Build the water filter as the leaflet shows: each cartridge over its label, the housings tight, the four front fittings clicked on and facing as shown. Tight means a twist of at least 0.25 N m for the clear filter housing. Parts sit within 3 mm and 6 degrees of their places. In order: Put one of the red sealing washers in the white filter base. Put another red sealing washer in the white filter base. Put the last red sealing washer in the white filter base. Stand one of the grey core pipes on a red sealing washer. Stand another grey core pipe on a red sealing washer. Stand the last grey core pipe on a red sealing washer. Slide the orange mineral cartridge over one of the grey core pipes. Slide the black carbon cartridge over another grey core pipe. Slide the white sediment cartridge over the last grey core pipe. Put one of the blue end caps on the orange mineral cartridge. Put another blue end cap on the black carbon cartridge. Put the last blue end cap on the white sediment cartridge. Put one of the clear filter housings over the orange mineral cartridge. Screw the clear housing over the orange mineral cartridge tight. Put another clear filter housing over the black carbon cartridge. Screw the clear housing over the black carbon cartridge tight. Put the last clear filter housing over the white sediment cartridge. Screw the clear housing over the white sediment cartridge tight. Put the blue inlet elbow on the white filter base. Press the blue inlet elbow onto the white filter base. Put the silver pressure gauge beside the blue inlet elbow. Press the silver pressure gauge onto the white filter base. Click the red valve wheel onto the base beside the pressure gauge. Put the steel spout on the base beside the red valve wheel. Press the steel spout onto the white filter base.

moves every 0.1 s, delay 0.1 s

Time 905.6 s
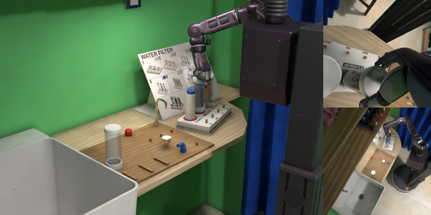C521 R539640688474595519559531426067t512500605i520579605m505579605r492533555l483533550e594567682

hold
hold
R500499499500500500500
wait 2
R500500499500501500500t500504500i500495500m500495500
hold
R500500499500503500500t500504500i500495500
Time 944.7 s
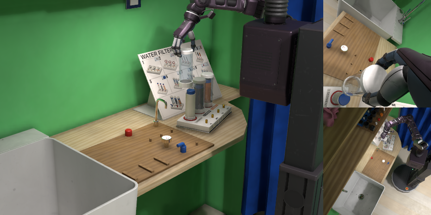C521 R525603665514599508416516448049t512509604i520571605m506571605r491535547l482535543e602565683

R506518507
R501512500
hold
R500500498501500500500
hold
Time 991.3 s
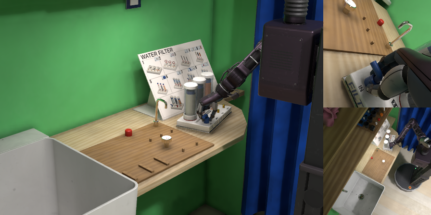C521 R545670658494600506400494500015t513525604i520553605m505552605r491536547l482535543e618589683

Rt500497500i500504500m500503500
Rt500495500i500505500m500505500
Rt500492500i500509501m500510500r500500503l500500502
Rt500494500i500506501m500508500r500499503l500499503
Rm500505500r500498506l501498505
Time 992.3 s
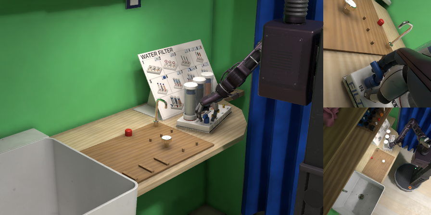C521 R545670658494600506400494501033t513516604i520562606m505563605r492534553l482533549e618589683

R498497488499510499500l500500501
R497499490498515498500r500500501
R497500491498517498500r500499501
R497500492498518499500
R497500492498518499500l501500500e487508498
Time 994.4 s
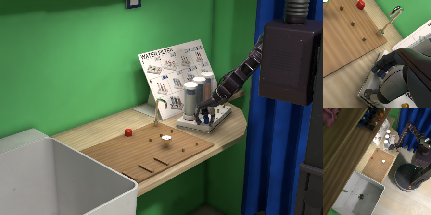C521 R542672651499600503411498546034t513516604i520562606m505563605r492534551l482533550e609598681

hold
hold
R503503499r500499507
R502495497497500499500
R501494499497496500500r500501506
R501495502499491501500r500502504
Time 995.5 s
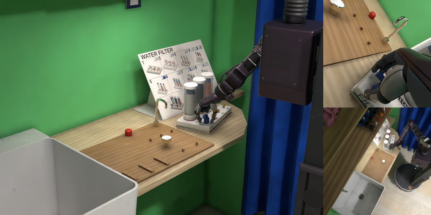C521 R544669653497600504402496521034t513516604i520562606m505563605r492534556l482533550e614593682

R502499506502484501500
R501500509501488501500
R501502511501493501500
R501503508
hold
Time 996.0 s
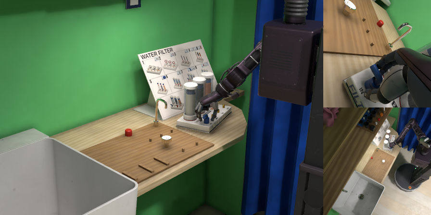C521 R545670658494600506400494501034t513516604i520562606m505563605r492534555l482533550e619589683

hold
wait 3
R499500498
hold
hold
hold
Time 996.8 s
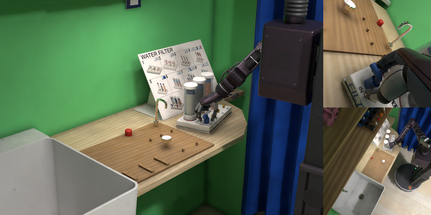C521 R545670658494600505400494501034t513516604i520562606m505563605r492534555l482533550e619589683

Rt500505500i500493500m500495500
hold
Rt500505500i500493500m500495500
Rt500504500i500493500m501495500
Rt500504500i500493500m501495500
Rt500504500i500493500m500495500
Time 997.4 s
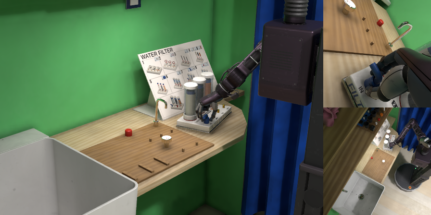C521 R545670658494600505400494501020t513522605i520553606m505556605r492534555l482533550e619589683

Rt500499500i500494500m500495500
Ri499498499m500494500
Rt500506499i499495498m500498499
R501500499t501512497i498494497m500498498r500500498l500500499
Rt501516496i499492497m499496497l500500498
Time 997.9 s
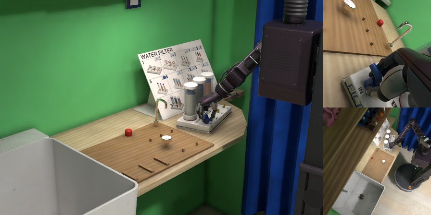C521 R544670658494600505400494501017t513521605i520549606m506552606r492534555l482533550e618589683

R501498499t501514496r500500497
R500497499t500512497l501500498
R500497499m500494498r500500498l501500498
Rr500500498
hold
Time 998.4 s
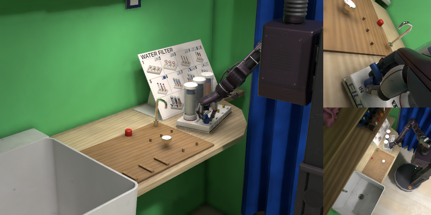C521 R545670658494600505400494501014t513524605i521549606m505552605r492534552l483533546e619589683

Rr500500498l500500498
hold
Rt500506499i499496499m500497499l500500499
Rt500501500i499500500m499500500r500500501l500500501
Rt500498500i500502500m500502500
Rt500496500i500504500m500504500
Rt500490499i501514499m501511499r500500501l500500501
Rt500482499i499522499m500517500r500500503l500499502
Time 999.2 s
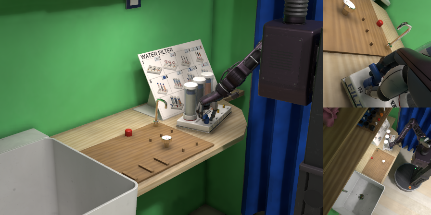C521 R545669658494600505400494501021t513520605i521553606m505555606r492534551l482533546e619589683

Rt499488500i499517499l500500503
Rr500501503l500500503
Rr500500502
hold
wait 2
R500493499
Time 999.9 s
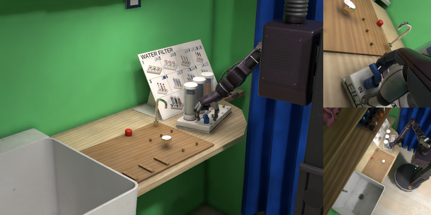C521 R545670658494600505400494501052t512507605i520572605m505571605r492533555l482533550e619589683

R500480499
R493470493500501499500
R482469481499504499500e480484502
R470477469499507499500e461494500
R462488462499510499500e445504495
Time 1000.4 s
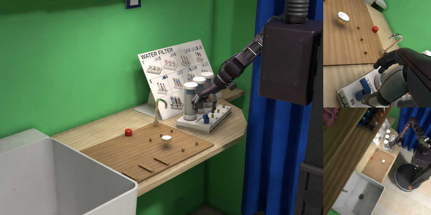C521 R541659654495600505400495504052t512507605i520572605m505571605r492533555l482533550e617584684

R459497459498511498500
R459500457498511498500
R459500457498511499500
R459500457499511499500e441512473
R459500457498511499500e443510468
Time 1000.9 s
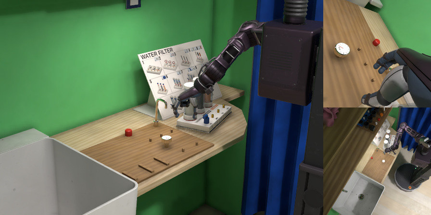C521 R519657632499600502403498525052t512507605i520572605m505571605r492533555l482533550e582590675

R459500457498511499500e447509464
R467505465499509500500
R478513477499506500500
R490516488
hold
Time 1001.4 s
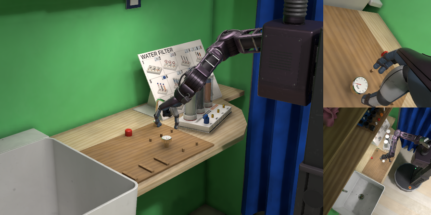C521 R504662617500600500407501537052t512507605i520572605m505571605r492533555l482533550e564596661

hold
hold
R500500499
R500501499
R500508500501500500500
R500515501
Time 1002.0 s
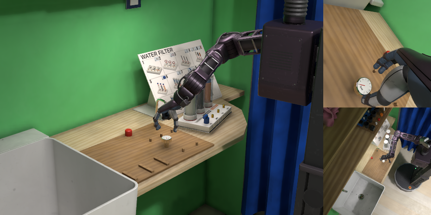C521 R504662617500600500407500537052t512507605i520572605m505571606r492533555l482533550e564597661

R500519501
R500518500
R500516499e500508496
R500514499e499506496
R500509499
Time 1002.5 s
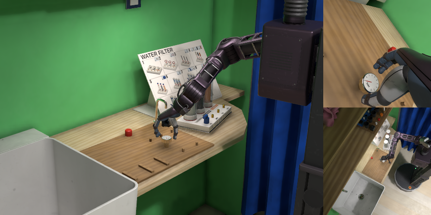C521 R504671617500600500407500537052t512507605i520572605m505571605r492533555l482533550e565602659

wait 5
R500499500
hold
hold
hold
Rt500504500i500494501m500495500
hold
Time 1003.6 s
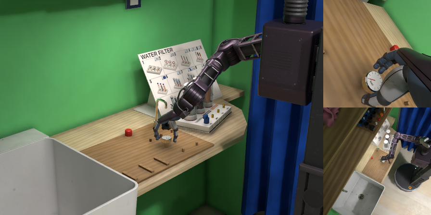C521 R504673618500600500407500537052t512507605i520572605m505571605r492533555l482533550e565603659

Ri500495500m500495500
Rt500504500i500494500m500495500
Ri500494500m500495500
Rt500504500i500494500m500494500
Rt500504500i500493500m500494500
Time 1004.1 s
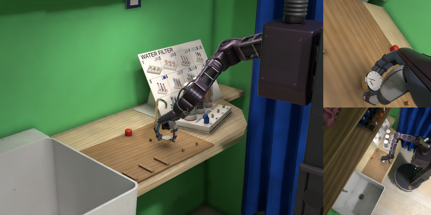C521 R504673618500600500407500537038t512512605i520563606m505564606r492533555l482533550e565603659

Rt500505500i500495500m500494500
Rt500501500i499498500m500499500
Rt501506499i499496499m500498499
Rt501511498i499494498m500496498r499500498l500500498
Rt501514498i499493498m500494498
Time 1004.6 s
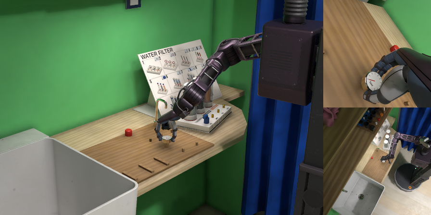C521 R504673618500600500407500537033t512514605i520559606m505559606r492533555l482533550e565602659

R501492499t501513498i499493498r500500497l501500498
R501479499t501514497i499491498m500493498l501501498
R500463499r500500498
R500451498t501512498i499492498m500494498r500500498l500500498e494462508
R500442499t501510499i499494499m500496499r500500498l500500498e490442506
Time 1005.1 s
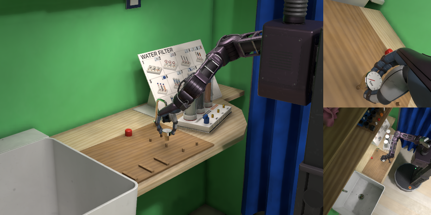C521 R504663618500600500407500537032t512514604i520559605m505558605r492533552l482534546e565599660

R502441500t501511499i499493499m500495499r500500498e491430503
R507443506500499500500t501513498r500500498l500500498e503433506
R515448515500498500500t501515497i499492498m500494498r500501498l500501498e518446513
R525459526500496500500e535463524
R533474535500495500500e548478531
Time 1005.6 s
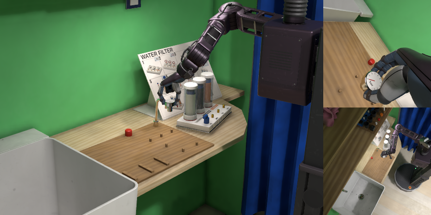C521 R510634623499600501406499535032t512514605i520559606m505558605r492534548l482534543e569566667

R538487541500494499500t501514498r500501499e558494535
R539495543500493499500e564502532
R539499543500493499500e566503526
R538500542500494500500e567502519
R539499542500494500500r499501499e570501513
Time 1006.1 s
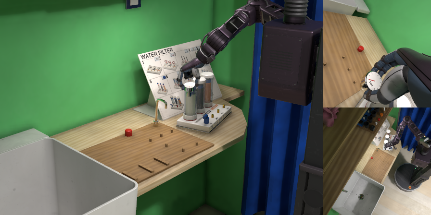C521 R527631643500600500403500525032t512514605i520558606m505558605r492535547l482535543e594565680

R539500543500493500500e571502507
R539502542500493500500e566506500
R538507542501494500500e564516496
R534519537501494499500e552525494
R528534531500495499500e535527494
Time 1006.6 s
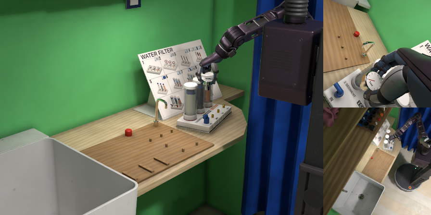C521 R546633664499600500401499514032t512514605i520558606m505558605r491536547l482535543e627568683

R518546521e517521498
R509552511501499500500
R503551503
R500540499
R500526498
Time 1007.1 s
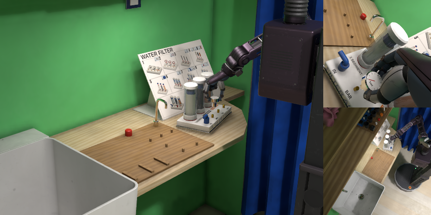C521 R553656672500600500401500510032t512514605i520558605m505558605r491536547l482535543e635579682

R500511499500500500500
Rt501510498i499494499m500496499
hold
Rt501511498
R499500499
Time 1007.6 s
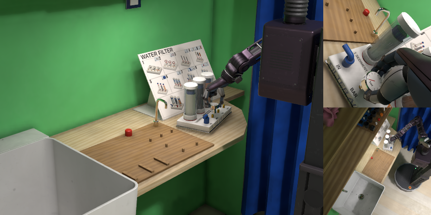C521 R553661672500600500401500510032t512514604i520559606m505558605r491536547l482535543e632582682

R498502501500499499500
R496504502500498498500
R496507502
R498509500
R500510499
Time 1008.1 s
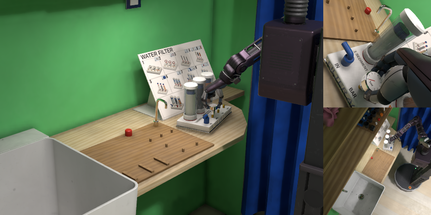C521 R552663673501600500400501509032t512514604i520559606m505558606r491536547l482535543e630582683

R500510498
R500506499
hold
hold
hold
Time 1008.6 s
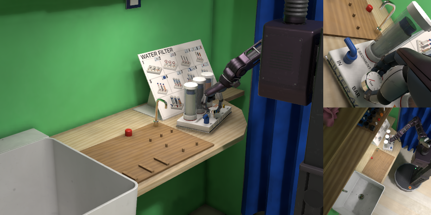C521 R552666673501600500400501509032t512514604i520559606m505558606r491536547l482535543e629584683

Rt501505499i500497499m500498499
Rt500501500i500499500m500499500
Rt500498500i500502500m500502500
Rt500496500i500504500m500504500
Rt500494500i500510500m500510500r500500501l500500501
Ri499508500m500508500r500499505l501498502
Rt500501500r500499504l500498504
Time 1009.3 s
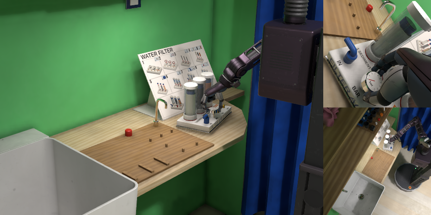C521 R552666673501600500400501509041t512510604i521563606m505563606r491536547l482535543e629584683

Ri499501500l500499503
R500497498r500498503l500500502
R500493498m500499500
R501489498r500499503l501500501
R501488498l500500501
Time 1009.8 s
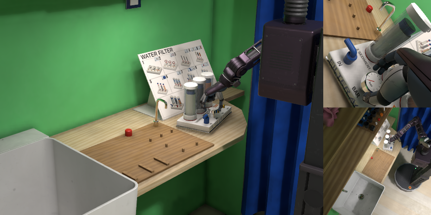C521 R552664673501600500400501509045t513511604i520568606m505568606r491533553l482533547e630583683

R501491498l500500501
R500495499r500501501l500500501
Rl500500501
Rl501500501
Rr500500501l501500501
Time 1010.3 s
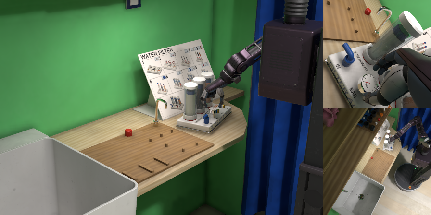C521 R552661673501600500400501509045t513511604i520568606m505567606r491534555l482533549e631582683

Rt500506500i500494500m500493500l501500501
Rt500512500i500488500m500487500
Rt500512500i500487500m500487500
Rt500510500i500493499m500494499
Rt500503500i500495499m500496499
Rt500503500
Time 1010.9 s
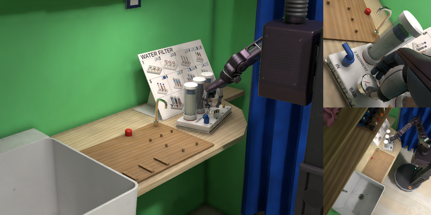C521 R552661673501600500400501509020t513522605i520556606m505555606r492534556l482533550e631582683

Rt500502499i500497499m500497499r500500499
Rt500502500i500499500m500499500r500500499
R500501498t500504499i500499500m500499500
R500505499t500499501i500502501m500501501r500500501
R500509499t500504499i500499500m500498500r500501500
R500512499t500499500i501500500m500501500r500500501
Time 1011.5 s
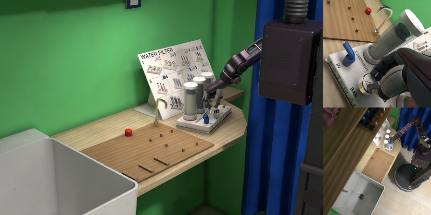C521 R552662673501600500400501509014t513526604i520553605m505552605r492534555l482533550e630583683

R500515499
Rm500502501
R501514501i500502501m500502501
Rt501505499i500499500m500499500r500500499
R501514500t501510498i499498499m500497499r500500497l500500498
Rt502512497i499497499m500496499
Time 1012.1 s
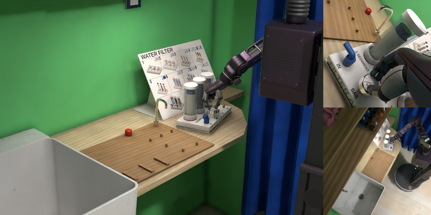C521 R552663672500600500400500509014t512525604i520552604m505552604r492534556l482533550e630583683

R501509501t502510498i500498500m500498499e498501500
R501499501t502500500i501505501m500507501r500500501l500500501e501495500
R501494501t501486502i501512501m500516502
R501494500t500479502i500516501m500517502
R500495498r500500501l500500501
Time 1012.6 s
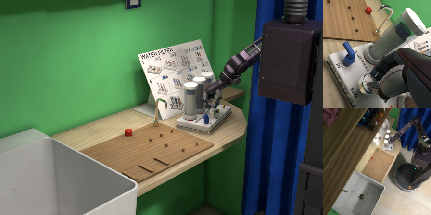C521 R552662673501600500400501509017t513527603i520556605m505556605r492533554l482533549e630582683

hold
Ri500502500m500502500
hold
R500503500
R500507499
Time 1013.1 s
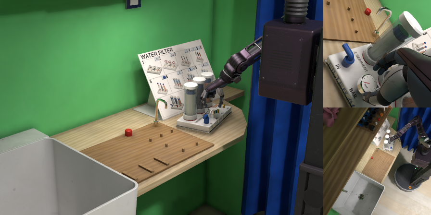C521 R552661673501600500400501509044t513511604i520568605m505567606r492533555l482533550e630581683

R500510499
R500510499
R500508499
R500504499
hold
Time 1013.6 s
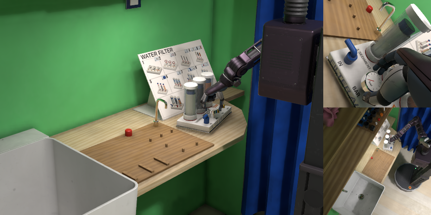C521 R552666673501600500400501509044t513511604i520568605m505567606r492533555l482533550e629584683

hold
R500500499t500506500i500495500m500495500
hold
Ri500495500m500495500
Rt500504500i500495500m500494500
Rt500499500i500495500
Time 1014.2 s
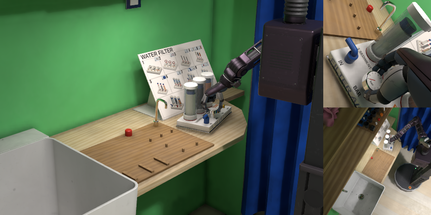C521 R552666673501600500400501509035t513515604i520563605m505563606r492533555l482533550e629584683

Rt500501500i500499500m500499499
Rt500506499i500498499m500498498
Rt500512498i500497499m500496498r500500498l500500498
Rt501513498i500495499m500495499l501500498
R500498499m500494499r500500497
R499497499t501512498i499494499m500493499l501501498
Rm500493498r500500498
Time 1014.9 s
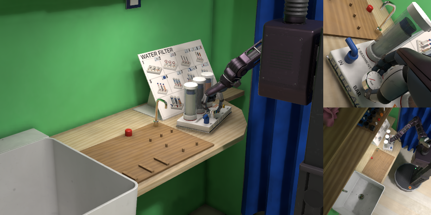C521 R552666673501600500400501509033t513517604i520562605m505562605r492533553l482533548e629584683

Rr500500498l500500498
hold
Rr500500498l500500498
hold
Rt500506499i500497500m500497499
Rt500501500i500501500m500500501r500500501l500500501
Rt500498500i500502500m500502500
Rt500496500i500504500m500504500
Rt500495500i500506500m500507499r500500502l500500501
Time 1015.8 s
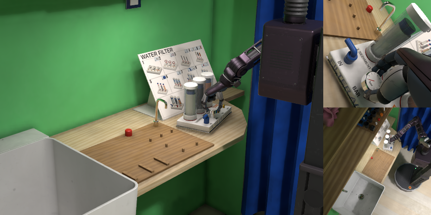C521 R552665673501600500400501509035t513514605i520562605m506562606r492533551l482534545e629584683

Ri500504500m500505500l500500501
Rt500499500l500500501
Rr500500502l500500501
Rl500500501
Rr500500502l500500501
R500494499r500501502l500499503
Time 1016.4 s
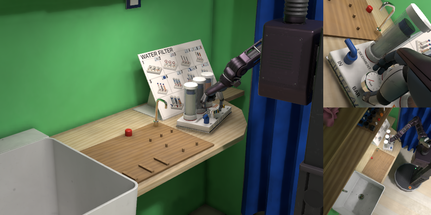C521 R552665673501600500400501509044t513511605i520567605m506568606r492533554l482534547e629584683

R500481499
R500465499
R500451498e519483497
R499445498
R499443498
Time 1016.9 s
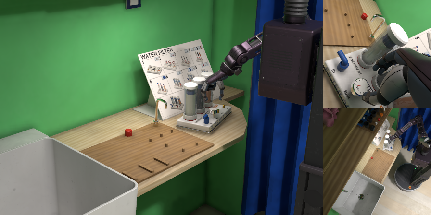C521 R552650673501600500400501509044t513511605i520567605m506568606r492534555l482533550e633579682

R490447495500502500500
R476456490500504500500
R460470485500507500500
R450486482500509500500
R445497480500510500500e435489504
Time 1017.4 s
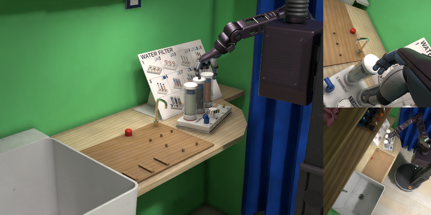C521 R539629668501600500401501517044t513511605i520567605m506568606r492534555l482533550e624570683

R444500480500511500500
R445500480501511500500
R446500479501510501500
R446500479501510501500
R445499479500510501500e442501480
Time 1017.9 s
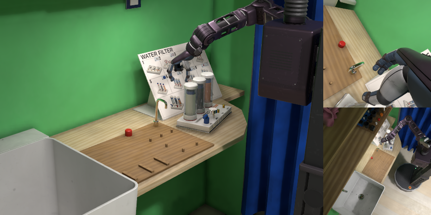C521 R514629659501600500406501533044t513511605i520567605m506568606r492534555l482533550e598568681

R445499479500510501500e443501475
R445499479500510501500e444503470
R446502480501511501500e449506467
R446504480501511501500e450510462
R448513481501510501500e453514458
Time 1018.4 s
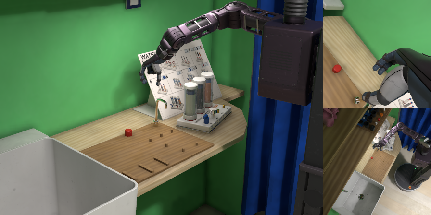C521 R487630649501600500413501549044t513511605i520567605m506568606r492534555l482533550e570569668

R454524482501508501500
R464537487501507501500
R475547491501505501500
R486553496
R494556498e496547480
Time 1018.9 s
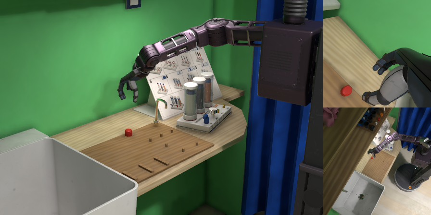C521 R468648642501600500420501560044t513511605i520567605m506568606r492534555l482533550e550585645

R500550500500500501500e502546486
R502542501e503540487
R502526502e502524491
R501513500
hold
